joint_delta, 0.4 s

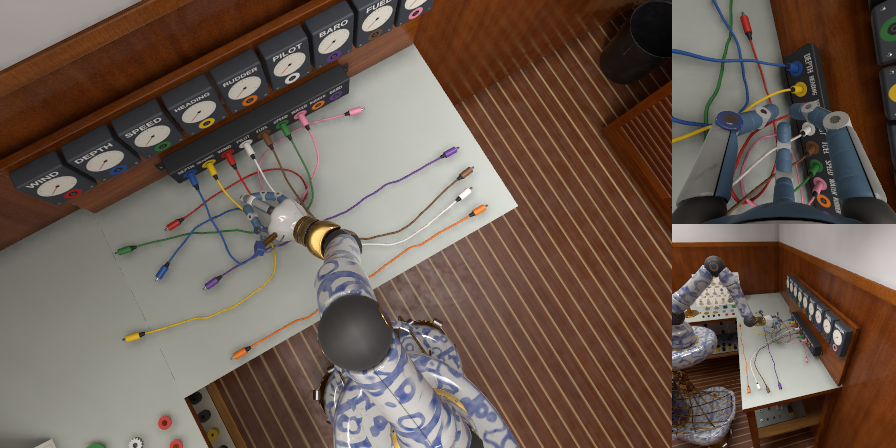R joints -12 43 -17 120 -41 -57 81, 644 93 946, 78 46 -42, 62 -62 48, 16, tips 0 -16 147, 14 7 147, -14 8 146. Torso joints 562. Base. Camera 342 50 2018, 16 -9 -98, -50 -87 0

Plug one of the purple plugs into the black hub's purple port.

R526475503448227534613501t500499500i500500500m500500500 B500500500
